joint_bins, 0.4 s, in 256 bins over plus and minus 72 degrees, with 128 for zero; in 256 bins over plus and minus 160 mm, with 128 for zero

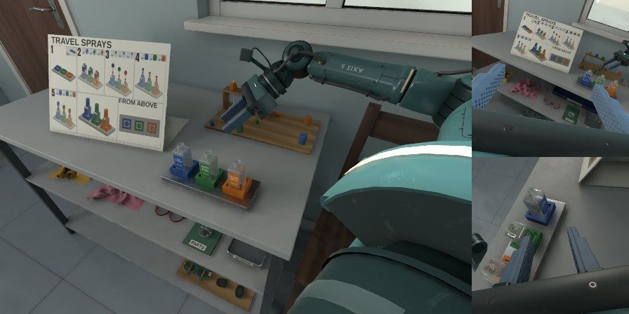R joints 73 87 -71 100 -53 59 -53, 467 -358 137, 40 63 -66, 83 -55 -2, 44. L joints 5 34 54 134 -73 83 -16, 342 312 284, 71 -70 -7, -70 -71 3, 110. Torso joints 253. Base. Head -41 40. Camera 93 -56 431, 58 -50 -64, -66 -75 0

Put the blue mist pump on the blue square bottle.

130 125 131 115 109 125 153 101 128 128 128 128 128 128 128 255 128 128 128 128 128 128
